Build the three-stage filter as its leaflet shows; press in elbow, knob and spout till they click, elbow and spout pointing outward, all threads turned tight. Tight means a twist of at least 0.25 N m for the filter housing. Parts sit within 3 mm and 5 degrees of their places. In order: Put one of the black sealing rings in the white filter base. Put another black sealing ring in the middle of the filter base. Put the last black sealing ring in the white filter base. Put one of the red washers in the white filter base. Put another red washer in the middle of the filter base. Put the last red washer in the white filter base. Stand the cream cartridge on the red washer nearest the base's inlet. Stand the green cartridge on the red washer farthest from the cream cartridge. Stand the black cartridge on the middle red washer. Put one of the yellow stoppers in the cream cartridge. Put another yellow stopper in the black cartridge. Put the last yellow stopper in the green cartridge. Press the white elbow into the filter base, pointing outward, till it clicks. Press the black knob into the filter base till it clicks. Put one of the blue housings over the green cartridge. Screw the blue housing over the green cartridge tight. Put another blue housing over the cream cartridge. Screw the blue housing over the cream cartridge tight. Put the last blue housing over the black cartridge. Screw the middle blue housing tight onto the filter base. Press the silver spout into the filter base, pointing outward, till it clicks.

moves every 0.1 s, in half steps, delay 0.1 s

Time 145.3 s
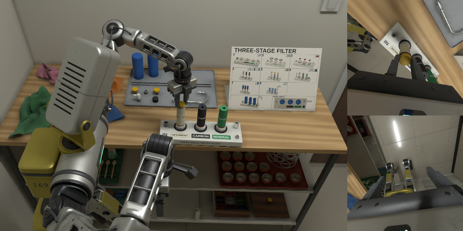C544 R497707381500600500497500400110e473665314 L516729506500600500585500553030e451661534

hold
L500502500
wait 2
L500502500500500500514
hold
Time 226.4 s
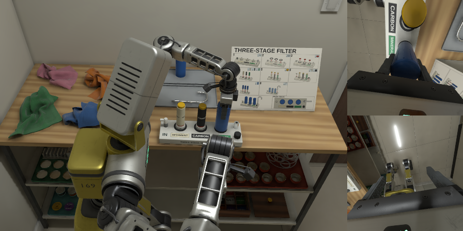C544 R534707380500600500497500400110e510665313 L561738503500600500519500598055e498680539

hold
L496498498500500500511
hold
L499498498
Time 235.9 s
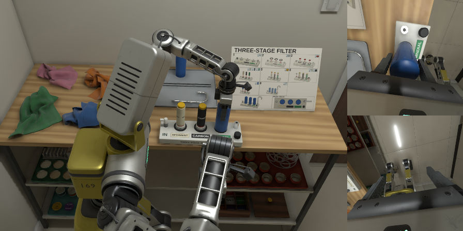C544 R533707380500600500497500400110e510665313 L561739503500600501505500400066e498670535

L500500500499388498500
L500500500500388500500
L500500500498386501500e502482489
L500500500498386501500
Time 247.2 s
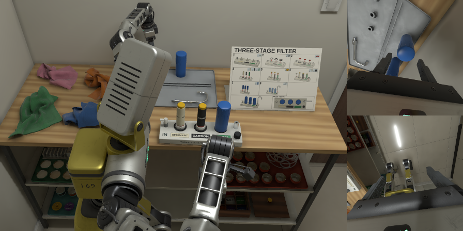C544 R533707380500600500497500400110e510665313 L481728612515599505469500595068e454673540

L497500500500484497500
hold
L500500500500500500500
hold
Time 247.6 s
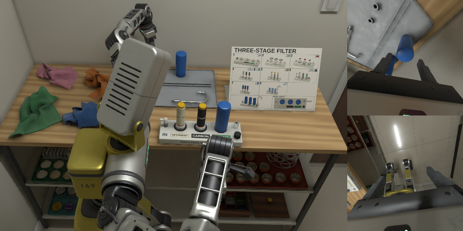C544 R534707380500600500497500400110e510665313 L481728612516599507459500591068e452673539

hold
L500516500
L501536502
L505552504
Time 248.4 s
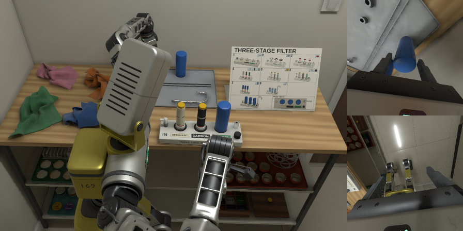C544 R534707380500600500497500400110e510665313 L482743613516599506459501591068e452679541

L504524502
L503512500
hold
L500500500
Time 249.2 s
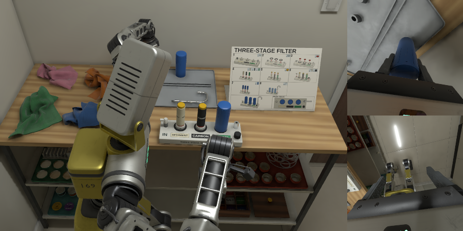C544 R534707380500600500497500400110e510665313 L483748613515599507459500591055e453680542

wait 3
L502484493
L504468482500504500500
L512454456502512499500
L522450429499520498500
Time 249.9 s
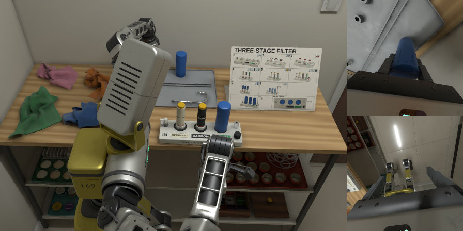C544 R534707380500600500497500400110e510665313 L484743611515599507461499592055e450674539

L529446408499526498500e454444455
L532448399500532500500e453450450
L531450395500538500500
L532450392497544500500
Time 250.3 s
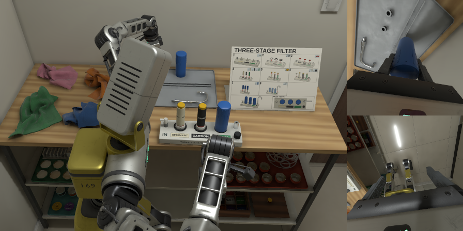C544 R533707380500600500497500400110e510665313 L490732591517598505481498598055e440663528

L533452391497546500500e464480462
L534452392497548500500e453512477
L534452392499550498500e448544497
L533452393500550500500e455566513
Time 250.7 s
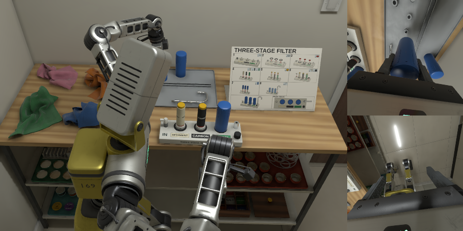C544 R534707380500600500497500400110e510665313 L497722568517599498515499599055e431664523

L533452393500550500500e477574530
L533450393498550501500e499562536
L533450393498550501500e514532529
L533450393499548498500e526504521
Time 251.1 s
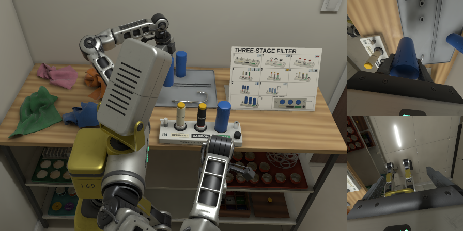C544 R533707380500600500497500400110e510665313 L504712545515599493550499587055e429675529

L532452392499544498500e531484515
L532452392497542500500e538472511
L533458393497538500500
L532466396497532500500
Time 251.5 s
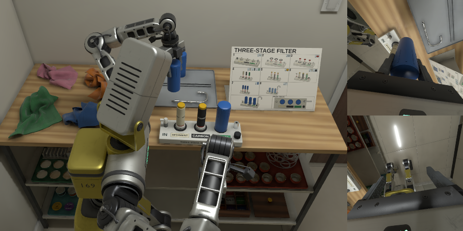C544 R533707380500600500497500400110e510665313 L510702522512599489575498567055e437670531

L527484412497524500500
L521502434497518500500
L513520463497510500500
L505530484
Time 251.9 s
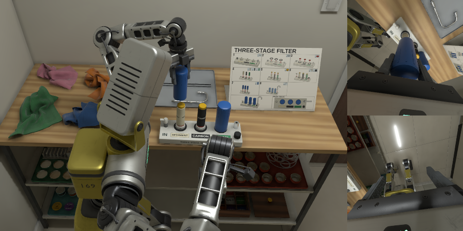C544 R534707380500600500497500400110e510665313 L516700506510599487584499554055e444666532

L502522496499502498500
hold
hold
hold
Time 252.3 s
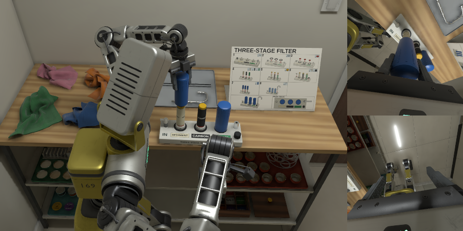C544 R534707380500600500497500400110e510665313 L516703505510599486585499553055e444667533

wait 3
L500506500
L502514499
L502518499
L500518500
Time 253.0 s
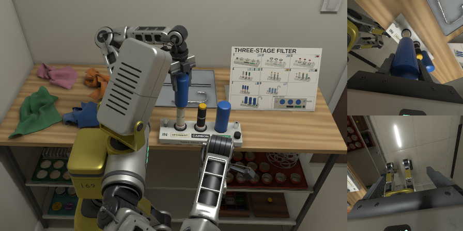C544 R534707380500600500497500400110e510665313 L516706505510599486585499553055e444668533

L500524500
L500530500e500514507
L500546500498500501500
L497560500
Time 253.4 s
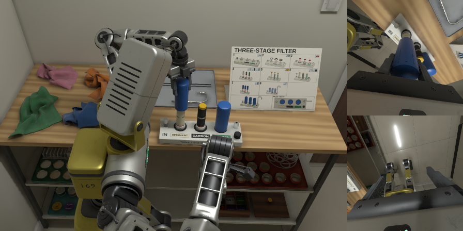C544 R534707380500600500497500400110e510665313 L516713505510598486585499553055e443671535

L497568500
L500568500
L500566500501500502500
L500562500
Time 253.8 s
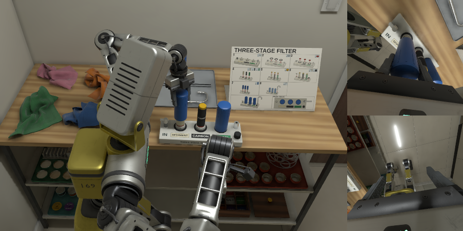C544 R534707380500600500497500400110e510665313 L516728505509599485585500553055e442673535

L500546500
L498528501
L497520500
L500516500
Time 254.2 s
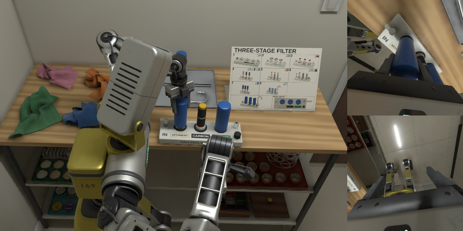C544 R534707380500600500497500400110e510665313 L516736505509599486585500553055e443673536

L500510500
L497504500
hold
hold
L500500500500500500500
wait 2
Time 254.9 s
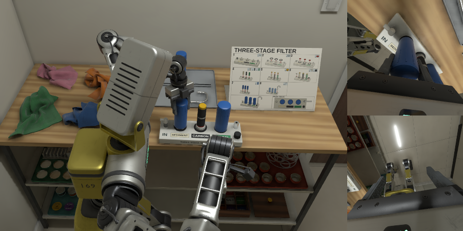C544 R534707380500600500497500400110e510665313 L516737505509599485585500553055e443673536

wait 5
L500500500500500500511
hold
hold
hold
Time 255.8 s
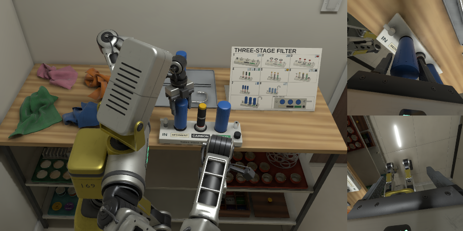C544 R534707380500600500497500400110e510665313 L516737505509599485585500553066e443673536

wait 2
L500500500501500502500
L497502502509500506500
L495504504516500511500
L495502504520500513500
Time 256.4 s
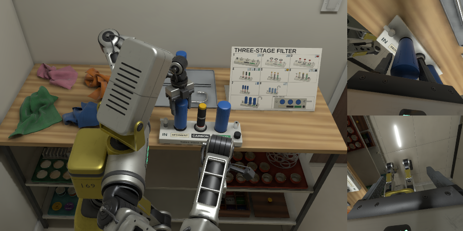C544 R533707380500600500497500400110e510665313 L516737505505600492585500553066e447671536

L498500504518500511500
hold
hold
L500500500500500500485
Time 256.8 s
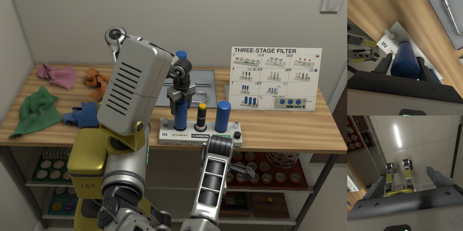C544 R534707380500600500497500400110e510665313 L515737506500600500585500553066e451670537

L500500500
hold
hold
hold
L497500500500514500495
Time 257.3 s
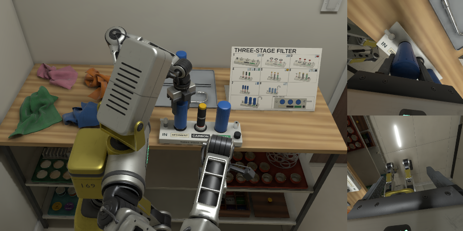C544 R534707380500600500497500400110e510665313 L515737506500600500585500553055e452670538

L497500500500538500500
L497500500500568500500
L497500500500598500500
L497500500500614500500
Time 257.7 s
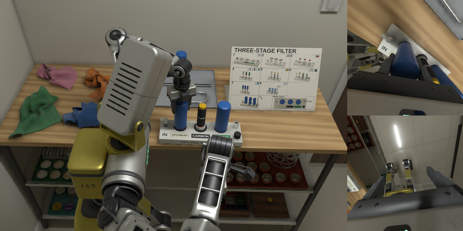C544 R534707380500600500497500400110e510665313 L516737506500600500598500519055e452674539

L497500500500620500500
L497500500500620500500
L497500500500620500500
L497500500500620500500e506530511
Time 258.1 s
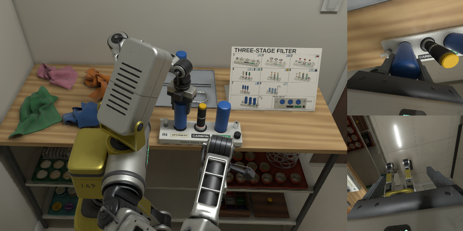C544 R534707380500600500497500400110e510665313 L516737506500600500578500437055e453680542

L496500501500622500500
L496500501500622500500
L496502501500620500500
L496502501500620500500
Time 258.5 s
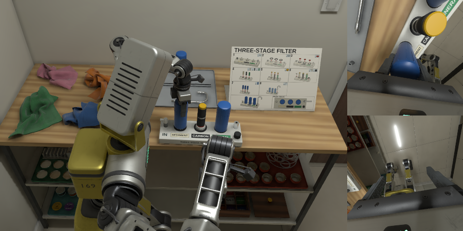C544 R534707380500600500497500400110e510665313 L516737506500600500500500400055e455685544

L496502501500620500500
L496502501500620500500
L496502501500620500500e502518503
L497500502498620501500
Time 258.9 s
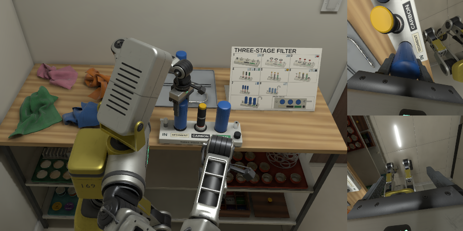C544 R534707380500600500497500400110e510665313 L516737505500600500423500436055e456688545

L497500502498622501500
L497502502498620501500
L497500502498620501500
L497500502498620501500
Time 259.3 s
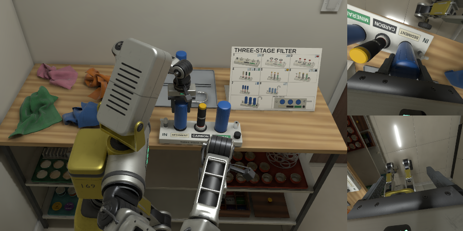C544 R534707380500600500497500400110e510665313 L516738505500600500402500519055e456691545

L497500502498620501500
L497500502498620501500
L498500501498620501500e502514503
L498500501498620501500
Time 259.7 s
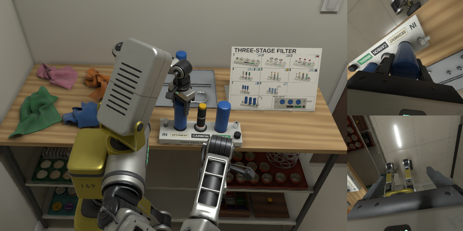C544 R534707380500600500497500400110e510665313 L515738505500600500452500588055e456693546

L498500501500620500500
L498500501500588500500
L498500501500542500500
hold
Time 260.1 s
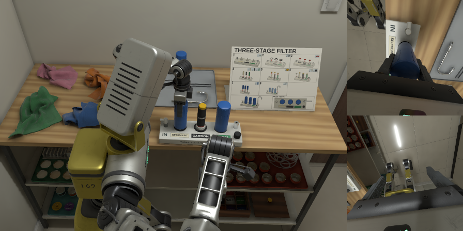C544 R534707380500600500497500400110e510665313 L515738506500600500523500597055e456694546

hold
L498500501500498500511
hold
hold
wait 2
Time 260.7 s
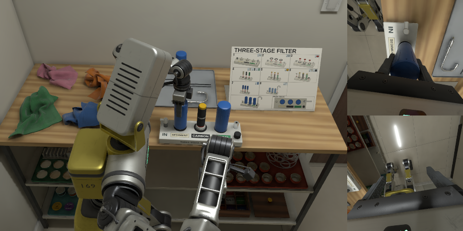C544 R534707380500600500497500400110e510665313 L515738506500600500524500597055e456694546

hold
hold
L502500499500486500500
L502500499500464500500
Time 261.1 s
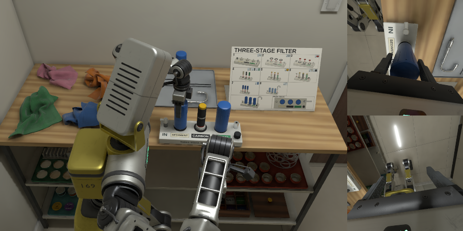C544 R534707380500600500497500400110e510665313 L515738506500600500520500598066e456694546

L500500500500434500500
L500500500500408500500
L500500500500394500500e500498500
L500500500500388500500
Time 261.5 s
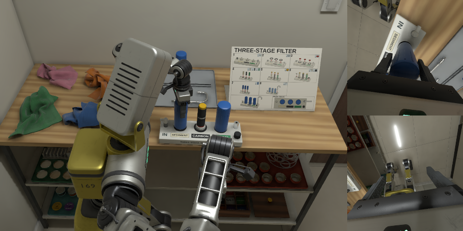C544 R533707380500600500497500400110e510665313 L515738506500600500460500592066e456693546

L500500500500388500500
L500500500500388500500
L500500500500388500500
L500500500500388500500
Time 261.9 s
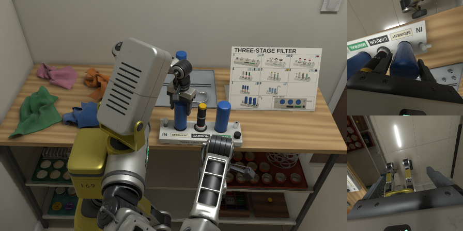C544 R534707380500600500497500400110e510665313 L515738506500600500405500532066e456690545

L500500500500390500500e500494497
L500500500500390500500
L500500500500388500500
L500500500500388500500
